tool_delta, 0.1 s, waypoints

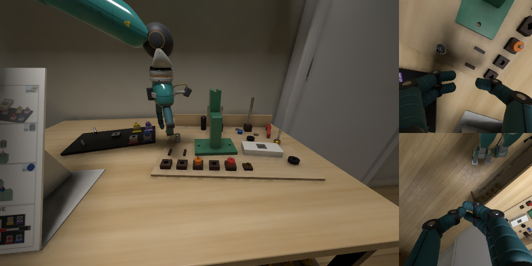R 353 -71 -76, 0 100 0, -80 -1 60, 0, tips 0 -7 145, 12 3 146, -12 3 146. L -102 179 381, -2 100 3, 40 3 -92, 31, tips 0 25 129, 12 -23 131, -12 -23 131. Base. Head 37 26. Camera 265, 0 44 90, 100 0 0

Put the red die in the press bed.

R500500500501500500501t500501500i500499499m500499499 L533568495498500508501t500500500i500500500m500500500 B500500500 E498498
